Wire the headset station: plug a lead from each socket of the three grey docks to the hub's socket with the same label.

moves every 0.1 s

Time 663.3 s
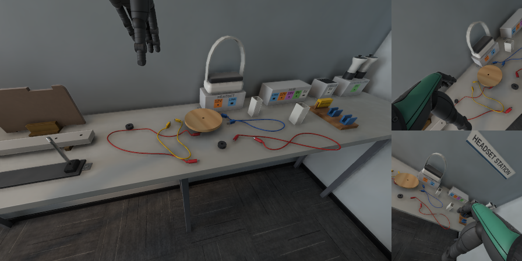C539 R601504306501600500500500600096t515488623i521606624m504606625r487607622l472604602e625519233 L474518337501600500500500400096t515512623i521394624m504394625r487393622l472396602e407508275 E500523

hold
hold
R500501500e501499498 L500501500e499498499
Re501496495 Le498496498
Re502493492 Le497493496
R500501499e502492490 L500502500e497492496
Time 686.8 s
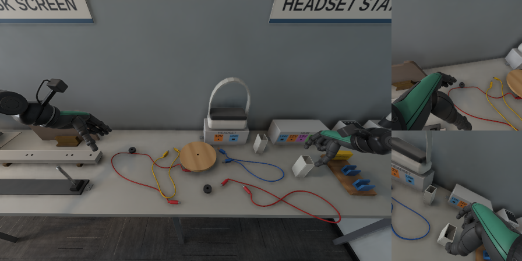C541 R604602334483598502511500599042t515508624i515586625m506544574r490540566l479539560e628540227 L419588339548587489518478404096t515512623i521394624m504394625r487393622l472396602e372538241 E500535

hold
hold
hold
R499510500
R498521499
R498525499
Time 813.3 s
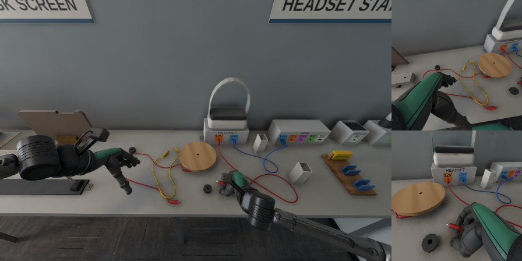C541 R526632322453584528550499587002t517534606i518559608m506543575r490540566l478539559e610580247 L451600312548587489518478404096t515512623i521394624m504394625r487393622l472396602e371539235 E500535

Rt500500499i500498499
Rt501503498i501495498m500500498r500500498l500500499
Rt501506496i502492496m500500497r500500497l501500497
Rm500500497
R500501499t500508497i501492496m500500497r500500497l501501497
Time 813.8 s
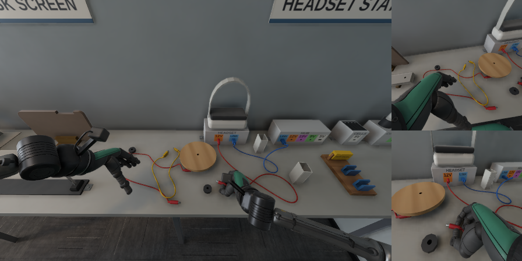C541 R526632322453584527550499587000t518535605i519557607m506543572r490540564l479539557e610580247 L451600312548587489518478404096t515512623i521394624m504394625r487393622l472396602e371539235 E500535

R500498499m500500497r500500497
R500491499t501508497m500500497l500500498
R500482499t501506497i501494497m500500497r500500497l500500498
R500477500t501503499i501496499m500500497l500500498
R500479500t500502499i500497499m500500497r500501497l500501498
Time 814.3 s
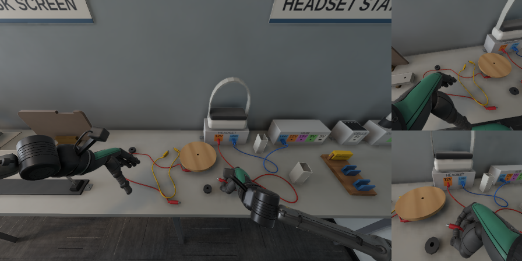C541 R526625322453584527550500587000t518535606i519557608m506543567r490540559l479540553e611578247 L451600312548587489518478404096t515512623i521394624m504394625r487393622l472396602e371539235 E500535

R500485501m500501498r500501499
Rt500501499i500498498m500501500r500501500l500501500
Rm500501502r500501501l500500501
hold
R500500499r500500501l501499501
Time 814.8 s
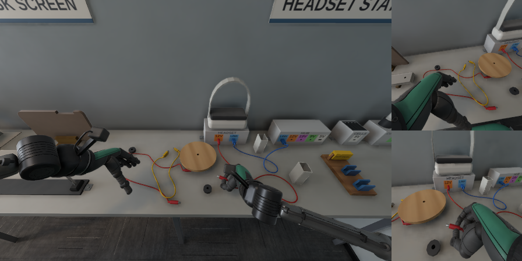C541 R526622322453584527550500587001t517534606i518557608m506544567r490542559l478541554e612577247 L451600312548587489518478404096t515512623i521394624m504394625r487393622l472396602e371539235 E500535

Rt500502499m500500501
Ri501497499
R501499501t501503499
R506496503499502501500m500500499
R513491506497505502500i500496498r500501499
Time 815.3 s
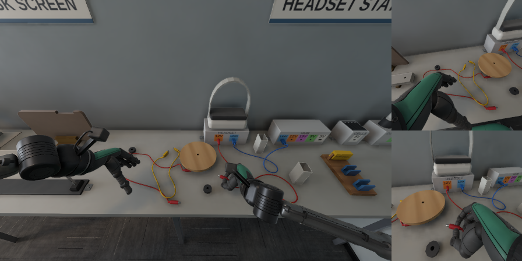C541 R527621322452584527551501586001t518535606i519557608m506544567r490541560l479540554e612577247 L451600312548587489518478404096t515512623i521394624m504394625r487393622l472396602e371539235 E500535

R525482512494508504500
R534475517492511506500
R541470521491513507500e518468500
R543469521491514508500t500502499i501497499m500500501r499500500
R544470521491514508500r499499501
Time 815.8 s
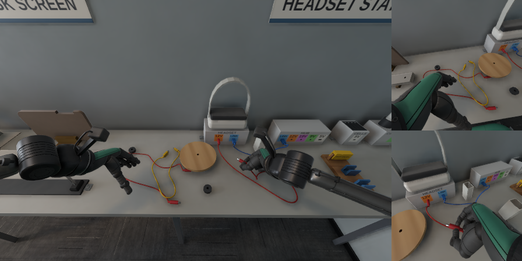C541 R545608331448581526566519572001t518534606i519556608m506544567r490542559l479540554e619565247 L451600312548587489518478404096t515512623i521394624m504394625r487393622l472396602e371539235 E500535

R542474520491514509500
R540479518491514509500l500500501
R538483517492515510500
R537487515492515510500
R535491514493515511500
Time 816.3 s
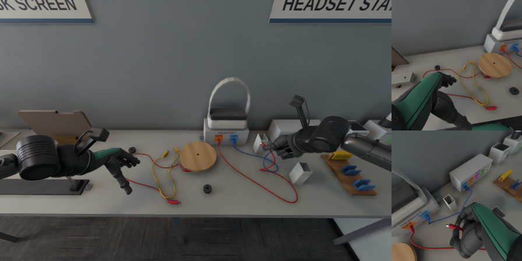C541 R564599339441576529577541550001t518534606i519556608m506544567r490541560l478540555e623555244 L451600312548587489518478404096t515512623i521394624m504394625r487393622l472396602e371539235 E500535

R533495513493515511500
R532497512494515511500
R531498512494515511500
R531499512494515512500
R532500512494515512500
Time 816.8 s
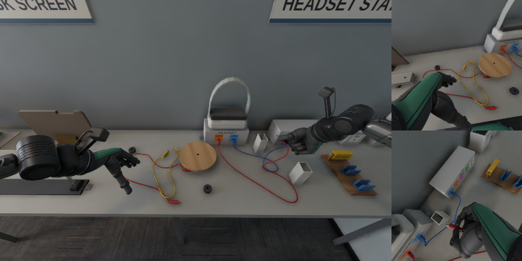C541 R580597346435566537576561524001t518534606i519556608m506544567r490541560l478540555e624552243 L451600312548587489518478404096t515512623i521394624m504394625r487393622l472396602e371539235 E500535

R534504512495515512500
R539513513496515512500
R543523514498515512500
R545528515499515512500e498507502
R543529515499514512500e496510505
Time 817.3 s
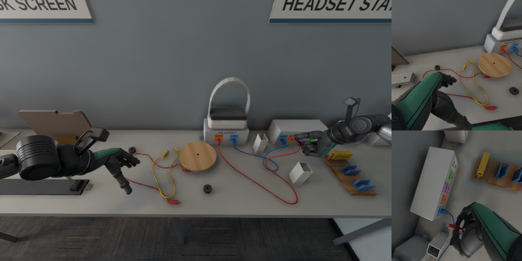C541 R600606353433554551564577503001t518534606i519556608m506544567r490541560l478540555e624554243 L451600312548587489518478404096t515512623i521394624m504394625r487393622l472396602e371539235 E500535

R536529514499511510500
R526529512500508506500t500503499i500497498l501500499
R514528509500505503500i500496497r500501499
R505525507m500500499l500501499
R500519504t501504499i501496498r500501499l500501499
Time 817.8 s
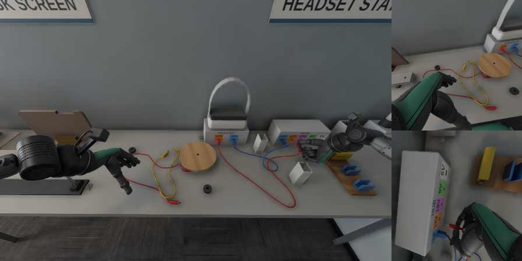C541 R610620359433548557557582496001t518534606i519556607m506544567r490542559l478541554e620562247 L451600312548587489518478404096t515512623i521394624m504394625r487393622l472396602e371539235 E500535

R500512503t501503499
R500506501i500497499
Rm500500501r500499501l501500501
Rt500503499
Rl501499501
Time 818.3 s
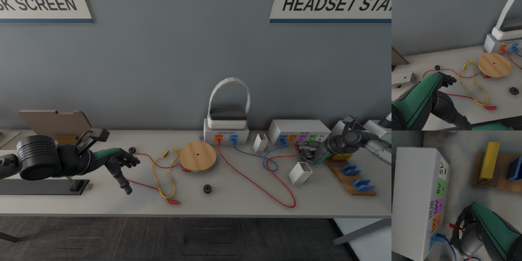C541 R610622359434549557557582496001t518534606i518556608m506544567r490541560l479541554e619564249 L451600312548587489518478404096t515512623i521394624m504394625r487393622l472396602e371539235 E500535

hold
hold
hold
R501500504501498500500
R502500508501497500500
R502500510502496500500
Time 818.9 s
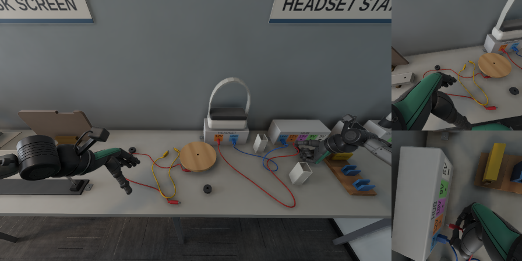C541 R610622361432548556557582499001t518534606i518556608m506544567r490541560l479540555e618565250 L451600312548587489518478404096t515512623i521394624m504394625r487393622l472396602e371539235 E500535

R502500509502497499500
R502500506
hold
hold
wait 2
R500500500500499500500
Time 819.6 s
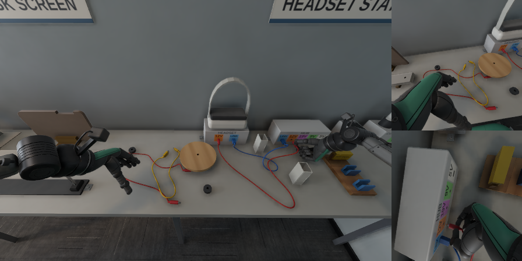C541 R611622363431548555558582501001t518534606i518556608m506544567r490541560l479540555e617566252 L451600312548587489518478404096t515512623i521394624m504394625r487393622l472396602e371539235 E500535

hold
hold
R500499501499501500500
R499499503497502501500
R499499505
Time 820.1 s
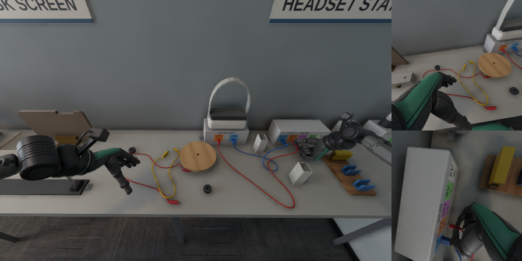C541 R610622364431548554557582499001t518534606i518556608m506544567r490541560l479540555e616566254 L451600312548587489518478404096t515512623i521394624m504394625r487393622l472396602e371539235 E500535

R499499506
R500499506
R499499506i501496498m500500501
R499499507t500506498i501494496m501500500
R499499508t501509496i502491494m500500498r500501498l500501498
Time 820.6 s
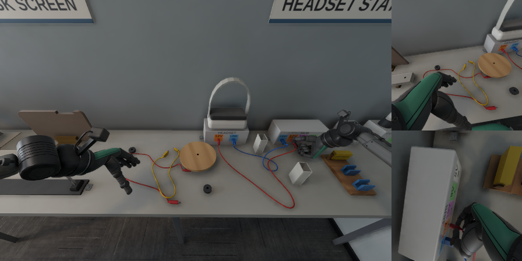C541 R610622367431549554557582498000t517535606i519556608m507544567r490541560l479540555e614567257 L451600312548587489518478404096t515512623i521394624m504394625r487393622l472396602e371539235 E500535

R498499509t501511495i502489494m500500497
R497498510t502512495i503488493r500501497l500501498
R498498510t502513494i503486492m500501498l500501498
R498498509t503514493i504485490m500501498r500501498
Rt504516492i504483489
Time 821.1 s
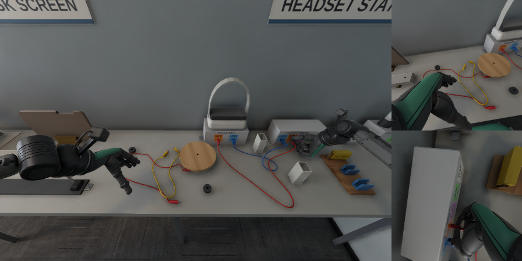C541 R610622369432549554557582498000t516536606i518557608m507545563r490543557l478542551e612567261 L451600313548587489518478404096t515512623i521394624m504394625r487393622l472396602e371539236 E500535

hold
Rt504516491i504484490
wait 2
R497498507
R498498505
R498498502
R498498500
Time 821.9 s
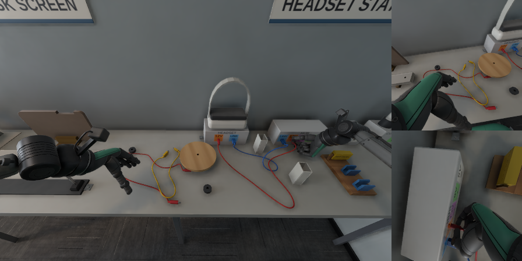C541 R610622368432549554557582498000t516536606i518557608m507545563r490543556l478542551e613567259 L451600312548587489518478404096t515512623i521394624m504394625r487393622l472396602e371539235 E500535

R498499498
R498498498
hold
hold
hold
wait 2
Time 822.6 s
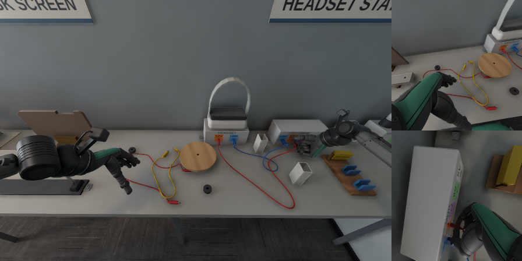C541 R610622367431549554557582498000t518536606i518557608m507545563r490543556l478542551e613567258 L451600312548587489518478404096t515512623i521394624m504394625r487393622l472396602e371539235 E500535

Rt501508496i502491495
Rt500499500i500499500
R500499499i500501500
Rt500498500i500502500
Rt500498500i500502499
Rt500497500i500502500
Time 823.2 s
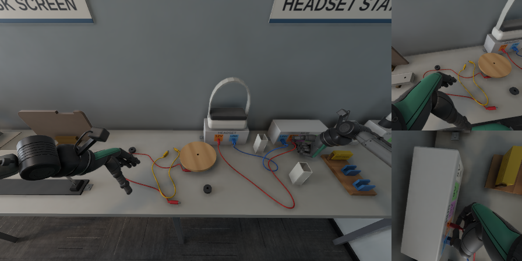C541 R610622367431548554557582499003t518534606i518559609m507545563r490543556l478542551e614567258 L451600312548587489518478404096t515512623i521394624m504394625r487393622l472396602e371539235 E500535

Rt500493501i499508499m500499504r500499502l501498502
Rt500495501m500498507r500497504l501498503
Rt499496500i499505499m500498507r500498506l501498506
Ri500501500m500500506r500499503
Rm500501504r500500502
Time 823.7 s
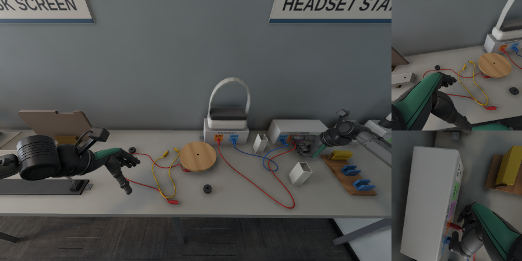C541 R610622367431548554557582499012t517528606i517567608m507543572r490540562l479539557e614567258 L451600312548587489518478404096t515512623i521394624m504394625r487393622l472396602e371539235 E500535

Ri500499500m500501503r500500502l500500502
R500499500l500500502
Rr500500502
R502497499r500500502
R504496497r500500502
R508492494
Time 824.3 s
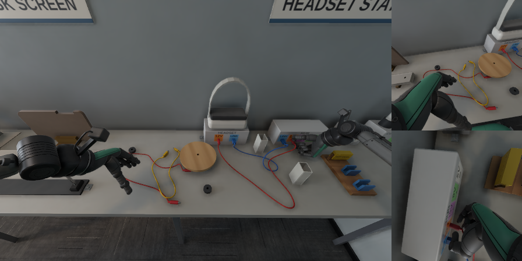C541 R611621367432549554557582499012t517528606i517566608m507544574r490540565l479539559e614567257 L451600312548587489518478404096t515512623i521394624m504394625r487393622l472396602e371539235 E500535

R512487491
R514477490
R512466491
R511461491499499497500
R513467489497497492500
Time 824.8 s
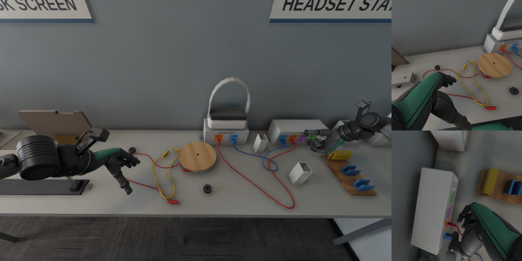C541 R617608362432550554558581498012t517528606i517566608m507544574r490540566l479539559e619561252 L451600312548587489518478404096t515512623i521394624m504394625r487393622l472396602e371539235 E500535

R515477487496495488500
R516486487495494485500
R516492487494493484500
R515494487493493483500
R514493487492494483500
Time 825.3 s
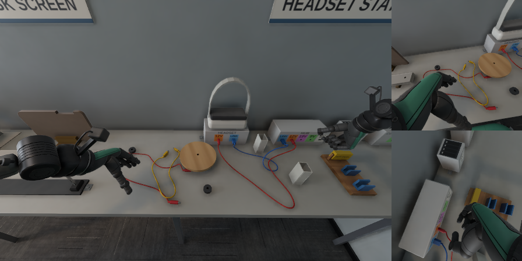C541 R624602356441568544575567498012t517528606i517566608m507544574r490540566l479539559e621555250 L451600312548587489518478404096t515512623i521394624m504394625r487393622l472396602e371539235 E500535

R513494487492494483500
R512494488492495483500
R512495488492495483500
R512494489492496482500
R513495488492496482500
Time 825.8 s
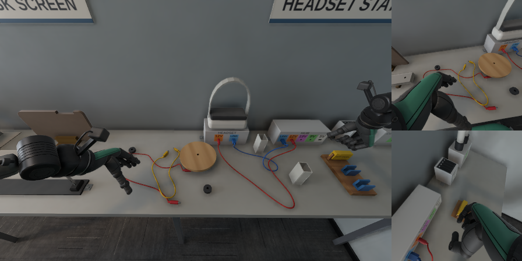C541 R631600349461588528591541498012t517528606i517566608m507544574r490540566l479539559e622552250 L451600312548587489518478404096t515512623i521394624m504394625r487393622l472396602e371539235 E500535

R513494488492497483500
R514495487491497483500
R514495487491498483500
R514495486492498484500
R512496488493499486500
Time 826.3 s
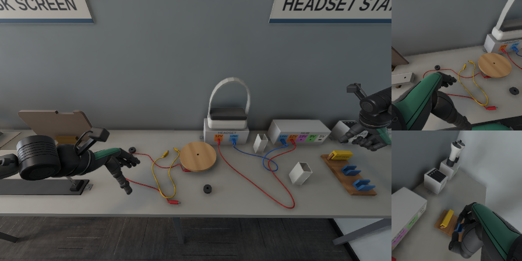C541 R640597341491599512600510499012t517528606i517566608m507544574r490540566l479539559e623551250 L451600312548587489518478404096t515512623i521394624m504394625r487393622l472396602e371539235 E500535

R508497491495499490500
R505498495497499494500
hold
hold
hold
Rt501499502i500503502m500500502
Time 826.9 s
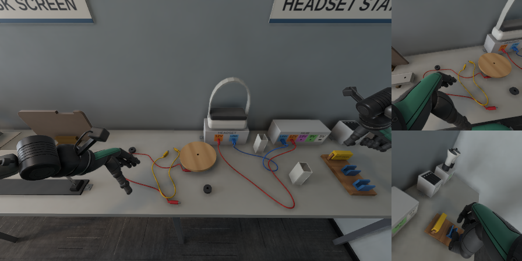C541 R643596339500600507600500500012t517528606i517566608m507544574r490540566l479539559e623550250 L451600312548587489518478404096t515512623i521394624m504394625r487393622l472396602e371539235 E500535

Rt501488511i499514506m499504513r500499505l500500502
Rt500467515i500540507m497527535r498509529l501500517
Rt497447504i502551501m497564537r496543548l497519540
Rt497451491i505543494m499578519r496582535l492561538
Rt497468485i504524492m500556501r498579509l490581510
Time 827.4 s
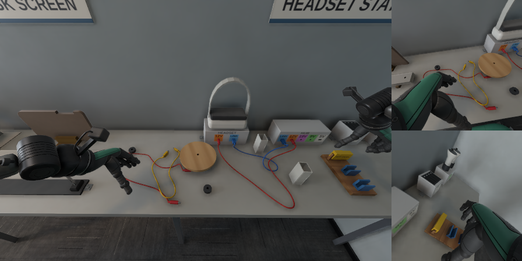C541 R643596339500600507600500500096t516486620i518612615m503585615r487562608l478546591e623550250 L451600312548587489518478404096t515512623i521394624m504394625r487393622l472396602e371539235 E500535

Rt500486489i502512494m501525494r502549491l493563487
Rm500511496r502518491l499528483
Rm500506497r501506496l501508492
R505509500t500508507i500495505m500497505r500494505l503495505
R514525500t500512510i500489510m500488510r500489510l502492508e500502500
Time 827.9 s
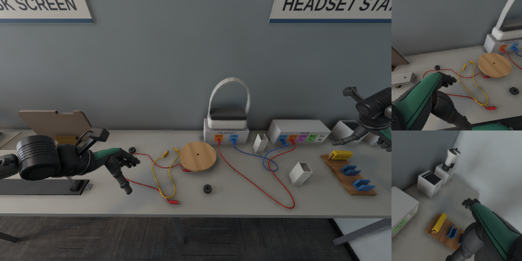C541 R644597339500600507600500500096t515465608i521629608m504629610r488629606l471621589e623551250 L451600312548587489518478404096t515512623i521394624m504394625r487393622l472396602e371539235 E500535

R517530499t500511509i500487510m500488510r500489509l501495505
R511518499t500509506i500492505m500494504r500495504l500495504
Ri500493504m500495503r500495503
Rt500504502
Rt500499499m500497501
